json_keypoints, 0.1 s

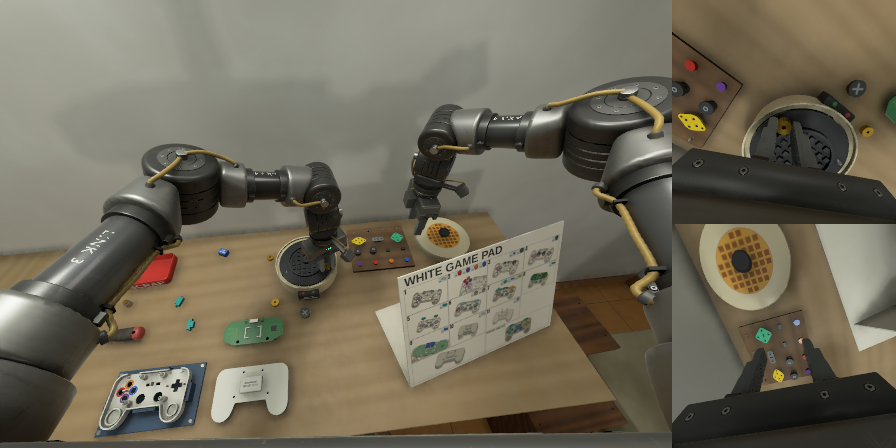R 624 -249 156, 0 0 -100, -100 -5 0, 50. L 542 5 77, -1 0 -100, -51 86 0, 19. Base. Camera 154 -30 701, 66 1 -76, -1 -100 -2
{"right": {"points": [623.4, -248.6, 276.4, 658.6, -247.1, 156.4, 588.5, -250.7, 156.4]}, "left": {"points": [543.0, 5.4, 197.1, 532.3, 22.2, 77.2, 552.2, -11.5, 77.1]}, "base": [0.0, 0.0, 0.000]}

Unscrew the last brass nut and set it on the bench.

{"right": {"points": [623.7, -248.6, 275.7, 658.7, -247.2, 155.7, 588.6, -250.8, 155.8]}, "left": {"points": [542.0, 5.5, 196.1, 532.2, 10.4, 76.2, 550.1, 1.3, 76.0]}, "base": [0.0, -0.2, 0.000]}
